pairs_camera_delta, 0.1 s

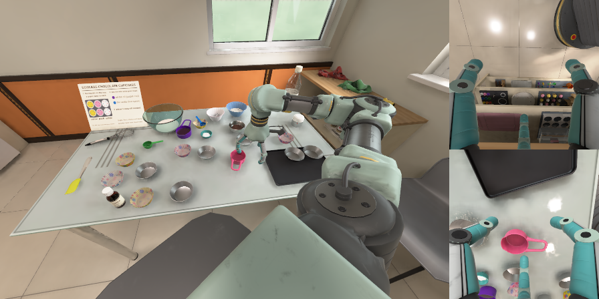R 121 9 644, 0 71 71, -60 56 -56, 98, tips 0 -57 146, 49 29 147, -49 29 147. L -506 603 -31, 0 71 70, 77 -45 45, 142, tips 0 82 147, 71 -41 147, -71 -41 147. Base. Head -40 45. Camera 547, 0 -71 -70

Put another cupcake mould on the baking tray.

R: position x=-60 y=+16 z=-17 rotation rx=-0.1 ry=-0.1 rz=+0.2 grip=+1 thumb thumb_x=+0 thumb_y=-1 thumb_z=+0 index index_x=+0 index_y=+0 index_z=+0 middle middle_x=+0 middle_y=+0 middle_z=+0 | L: position x=+0 y=+0 z=+0 | base forward=+0 left=+0 turn_left=+0.0 | head pan=+0.1 tilt=+0.0
